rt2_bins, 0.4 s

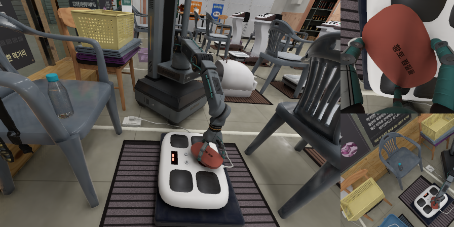R 623 -434 181, 8 -9 -99, -93 -36 -4, 136, tips 0 -74 148, 65 39 147, -67 40 148. Camera 793 -1026 799, -50 65 -57, 75 65 9

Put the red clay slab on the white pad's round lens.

0 127 129 115 129 128 128 38 129 128 128 128 128 128 127 129 128
